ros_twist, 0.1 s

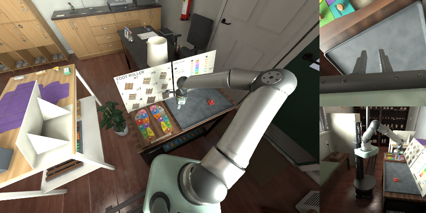R 495 106 88, 0 -1 -100, 98 21 0, 25. Base. Head 10 54. Camera 5 162 733, 58 10 -81, 17 -99 0

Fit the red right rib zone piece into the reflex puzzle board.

twist: {linear: {x: 0.130, y: -0.257, z: 0.004}, angular: {x: 0.02, y: 0.01, z: -0.05}}
gripper: {position: 0.025}
cmd_vel: {linear: {x: 0.000, y: 0.000}, angular: {z: 0.00}}
head: {pan: 0.00, tilt: 0.00}
